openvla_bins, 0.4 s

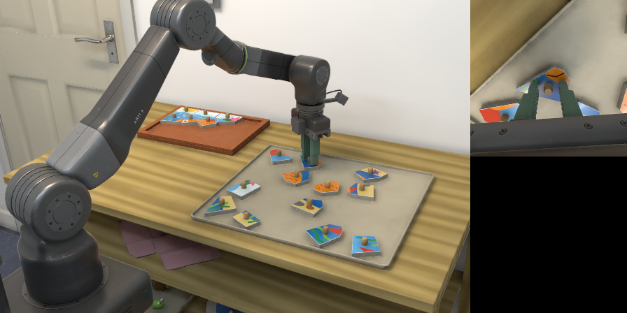R 191 2 1476, 5 90 44, 43 37 -82, 28. Base. Camera 683, -5 -90 -44

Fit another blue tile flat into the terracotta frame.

128 128 128 128 128 128 23 128 128 128
